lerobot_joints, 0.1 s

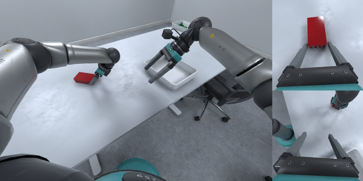R joints 70 24 -62 76 -76 85 -63, 439 30 149, -23 62 -75, 94 34 0, 80. L joints 81 39 -106 76 -123 94 134, 470 354 23, 0 65 -76, 100 0 0, 72. Torso joints 158. Camera 85 16 453, 62 13 -77, 21 -98 0
{"right_j1.pos": 70.3, "right_j2.pos": 24.4, "right_j3.pos": -62.2, "right_j4.pos": 75.9, "right_j5.pos": -75.6, "right_j6.pos": 84.9, "right_j7.pos": -62.6, "right_grip.pos": 100, "left_j1.pos": 80.6, "left_j2.pos": 38.6, "left_j3.pos": -106.0, "left_j4.pos": 76.1, "left_j5.pos": -122.7, "left_j6.pos": 94.5, "left_j7.pos": 134.0, "left_grip.pos": 91, "t1.pos": 158.0}

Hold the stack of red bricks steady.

{"right_j1.pos": 70.3, "right_j2.pos": 24.4, "right_j3.pos": -62.2, "right_j4.pos": 75.9, "right_j5.pos": -75.6, "right_j6.pos": 84.9, "right_j7.pos": -62.6, "right_grip.pos": 100, "left_j1.pos": 80.6, "left_j2.pos": 38.5, "left_j3.pos": -106.0, "left_j4.pos": 76.0, "left_j5.pos": -122.7, "left_j6.pos": 94.5, "left_j7.pos": 134.0, "left_grip.pos": 65, "t1.pos": 158.0}
